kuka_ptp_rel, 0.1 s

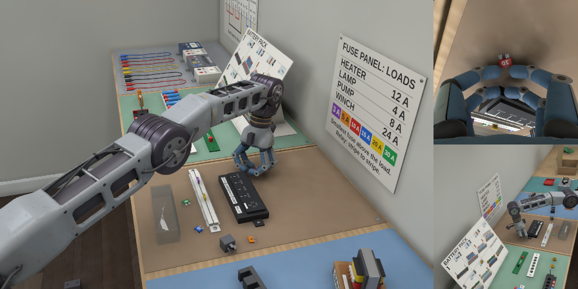R joints 28 74 23 -1 95 83, 960 -357 6, -19 7 -98, -37 -93 0, 11, tips 18 -14 129, 18 13 129, -18 5 128, -18 -16 130. Torso joints 342. Base. Camera 13 -491 681, 83 21 -52, 24 -97 -1

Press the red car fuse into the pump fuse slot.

PTP_REL {A1 0.00, A2 -0.08, A3 -0.33, A4 0.00, A5 0.40, A6 -0.01}
GRIP(5.8)
